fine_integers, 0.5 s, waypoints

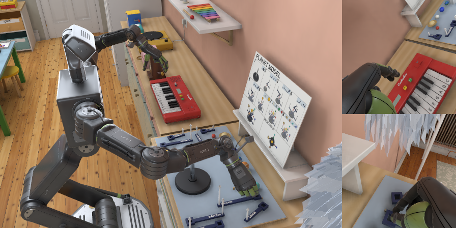R 618 -477 827, 44 -1 -90, 0 -100 1, 0, tips 15 41 125, 17 54 126, 6 44 74, -10 40 66, -22 39 60. L 393 309 1025, 0 0 -100, -90 43 0, 96, tips 15 12 123, 24 -105 124, 6 -106 125, -10 -40 66, -22 -39 60. Base. Camera 137 -1320 1802, 17 82 -54, 97 -23 -5
61777,-47745,82711,30544,52,7075,0,1489,4116,12486,1661,5367,12596,649,4393,7425,-972,4018,6582,-2169,3867,5976,39312,30926,102470,-16784,26525,33,9600,1509,1228,12299,2393,-10538,12435,611,-10617,12530,-1006,-4027,6594,-2169,-3885,5960,0,0,0

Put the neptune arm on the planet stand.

60437,-47619,83595,30892,60,5338,0,1545,4360,12370,1719,5205,12499,650,4399,7028,-970,4025,6220,-1985,3965,5626,39299,30975,102463,-16779,26514,31,9600,1502,1197,12309,2311,-10565,12424,616,-10618,12530,-1011,-4044,6647,-2127,-3874,5980,4,2,0
